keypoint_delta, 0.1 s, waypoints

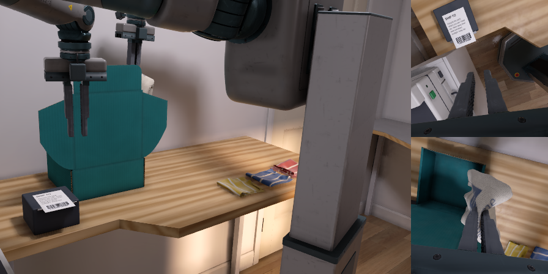R -241 182 1372, -5 100 -4, 72 7 69, 7. L -283 255 890, 0 100 0, 91 0 42, 18. Base. Camera 547, 2 27 96, 100 -6 0

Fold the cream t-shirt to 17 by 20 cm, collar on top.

R468497466493499496488501488 L500500500501500501501500500 B500500500
